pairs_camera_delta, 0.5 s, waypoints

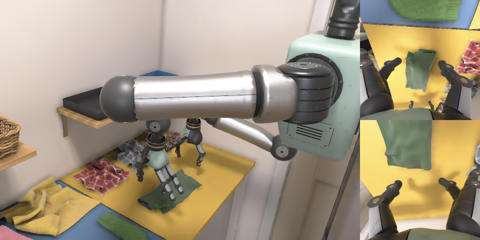R 37 162 1287, -10 90 43, -83 -31 46, 80, tips 0 -49 145, 23 101 131, 0 48 146, -23 100 132. L -95 215 1028, -12 89 43, -82 -34 46, 80, tips 0 49 145, 23 -102 129, 0 -48 147, -23 -103 129. Base. Camera 1549, 8 -91 -41

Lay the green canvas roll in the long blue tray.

R: position x=+0 y=+0 z=+0 grip=+1 thumb thumb_x=+0 thumb_y=+0 thumb_z=+0 index index_x=+0 index_y=+3 index_z=-2 middle middle_x=+0 middle_y=+1 middle_z=+0 ring ring_x=+0 ring_y=+4 ring_z=-4 | L: position x=-8 y=+1 z=+8 rotation rx=+5.4 ry=-43.5 rz=-21.3 grip=+1 thumb thumb_x=+0 thumb_y=+1 thumb_z=+0 index index_x=+0 index_y=-1 index_z=+0 middle middle_x=+0 middle_y=+0 middle_z=+0 ring ring_x=+0 ring_y=+0 ring_z=+0 | base forward=+0 left=+0 turn_left=+0.0
